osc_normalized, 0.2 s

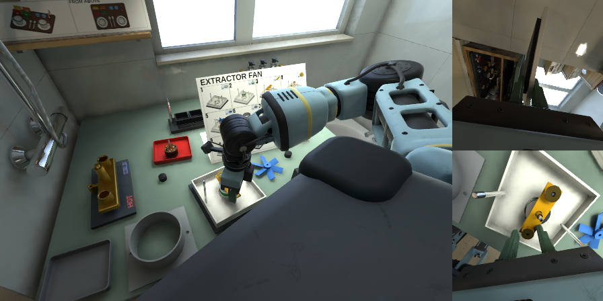R 346 -288 68, 0 0 -100, 56 -83 0, 36. L 210 388 23, 87 -50 0, 0 1 100, 16. Base. Head -39 43. Camera 91 -52 557, 57 -46 -69, -63 -78 0

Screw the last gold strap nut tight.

[-0.002, 0.000, 0.004, 0.000, 0.003, 0.088, 0.34, 0.000, 0.000, 0.000, 0.000, 0.000, 0.000, 1.00, 0.000, 0.000, 0.000, 0.000, 0.000]
